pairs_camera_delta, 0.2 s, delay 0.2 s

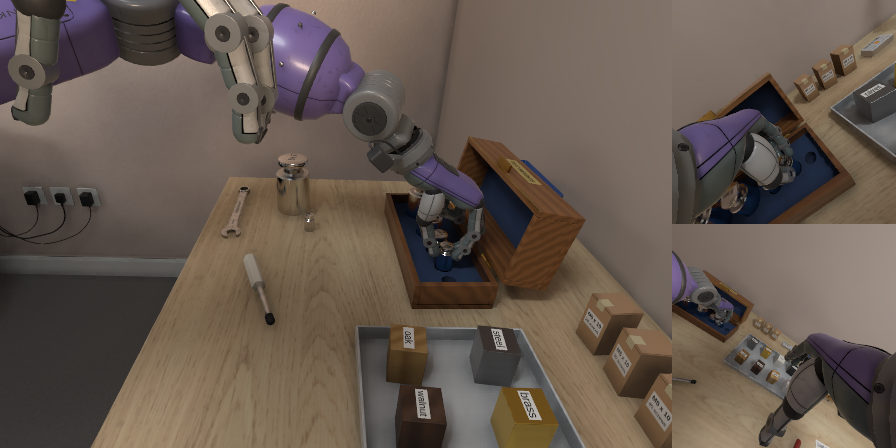R -103 -63 226, -3 86 50, 100 2 2, 96, tips 15 -12 123, 21 106 124, 4 106 125, -13 107 122. L 155 34 595, 2 87 50, -100 0 3, 14, tips 15 -31 124, 24 -60 125, 7 -61 125, -10 -43 56. Camera 380, 3 -86 -50

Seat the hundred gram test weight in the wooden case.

R: position x=+0 y=+0 z=+0 | L: position x=+0 y=+9 z=+5 grip=-14 thumb thumb_x=+2 thumb_y=-14 thumb_z=-4 index index_x=-2 index_y=+6 index_z=-2 middle middle_x=-1 middle_y=+6 middle_z=-2 ring ring_x=+0 ring_y=+0 ring_z=+0
